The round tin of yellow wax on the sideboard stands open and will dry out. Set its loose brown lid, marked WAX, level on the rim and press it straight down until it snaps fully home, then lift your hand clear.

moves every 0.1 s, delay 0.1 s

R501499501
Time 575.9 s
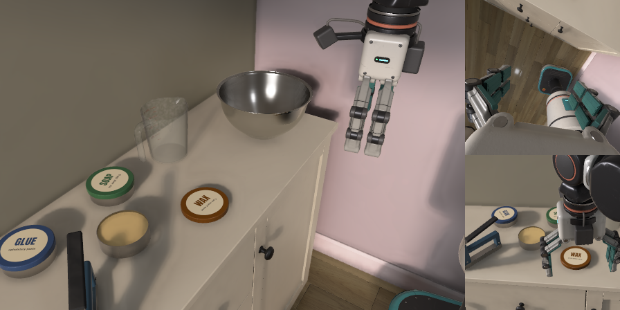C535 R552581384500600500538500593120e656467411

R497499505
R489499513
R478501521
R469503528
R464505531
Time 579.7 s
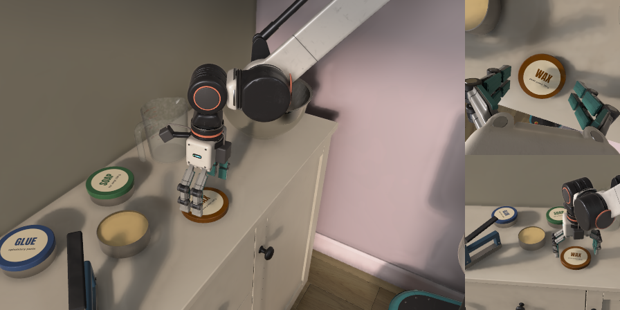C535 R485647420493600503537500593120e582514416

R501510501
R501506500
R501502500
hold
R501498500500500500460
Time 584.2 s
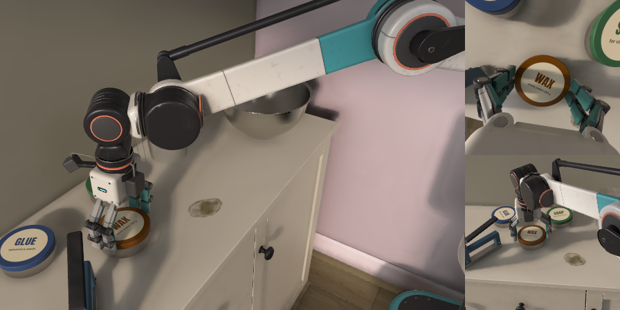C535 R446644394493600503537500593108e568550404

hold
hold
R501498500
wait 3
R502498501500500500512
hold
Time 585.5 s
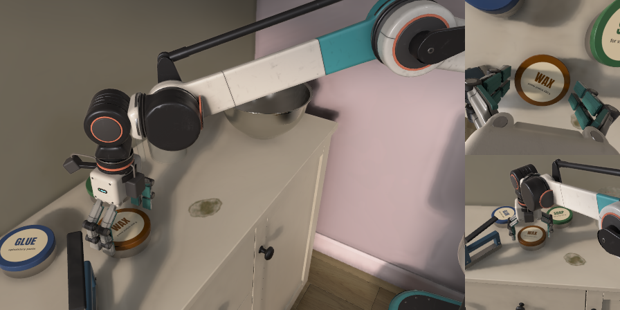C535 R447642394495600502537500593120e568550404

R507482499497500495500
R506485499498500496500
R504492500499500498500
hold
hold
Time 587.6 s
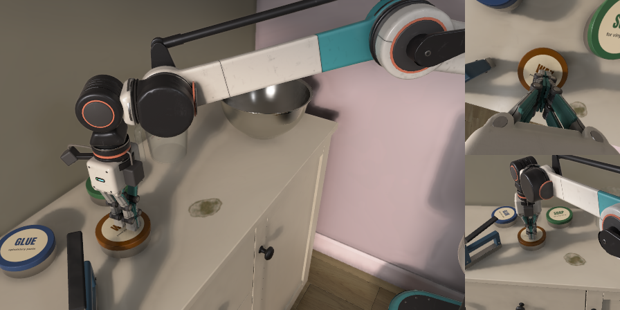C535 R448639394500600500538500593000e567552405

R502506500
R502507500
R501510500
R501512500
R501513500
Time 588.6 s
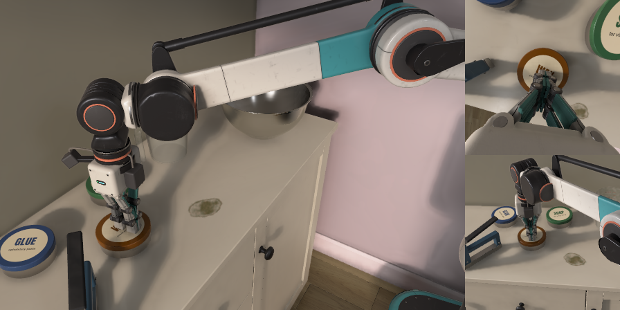C535 R448640394500600500538500593000e567555405

hold
R501508500
R501497500
R502480500
R503462501500500501540
R504451501500500501540
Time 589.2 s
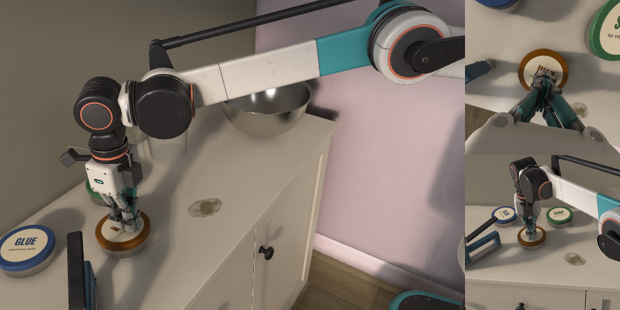C535 R448635394500600500538500593000e568548405

R503451501500500501540
R501456500500500500540
R501460500500500500540
R502468500499500500540
R502477501499500500540
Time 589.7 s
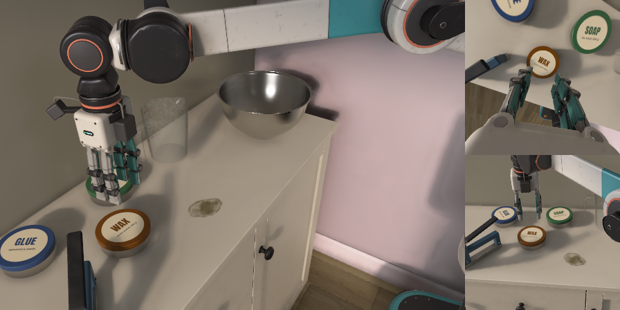C535 R448611394500600500538500593054e570540405

R502488501500500500540
R502495500500500500535
hold
R502499501
hold
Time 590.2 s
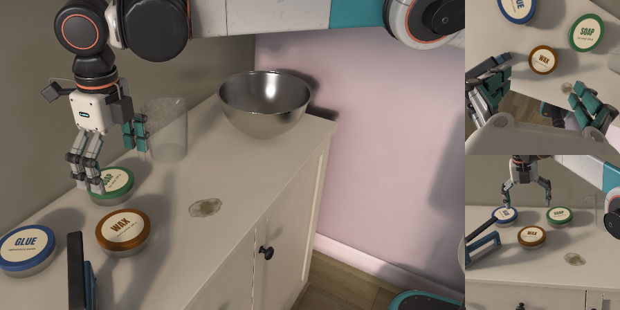C535 R448607394500600500538500593120e570540405

hold
hold
hold
hold
hold
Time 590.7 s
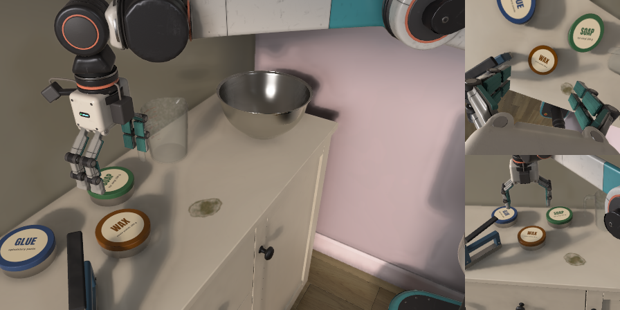C535 R448607394500600500538500593120e570540405

hold
hold
hold
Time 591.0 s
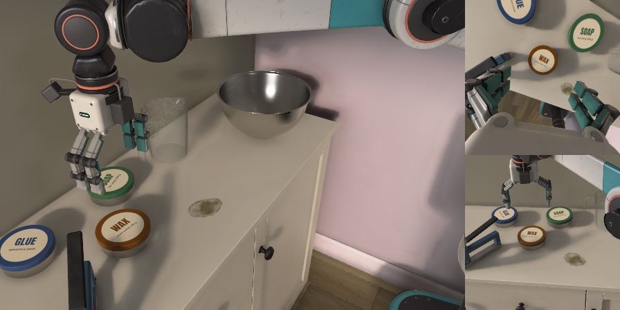C535 R448607394500600500538500593120e570540405

hold
hold
hold
hold
hold
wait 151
done
